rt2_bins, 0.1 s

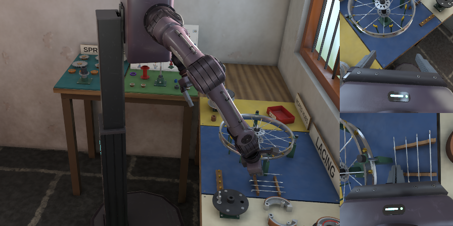R 429 -423 39, 49 20 -85, -26 -90 -36, 1. L 284 -49 176, 34 -56 -76, -86 -52 0, 110. Base. Camera -196 -1453 952, 21 84 -50, 98 -22 4

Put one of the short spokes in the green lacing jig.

0 127 130 146 128 128 133 254 128 128 128 128 128 128 0 128 128 128
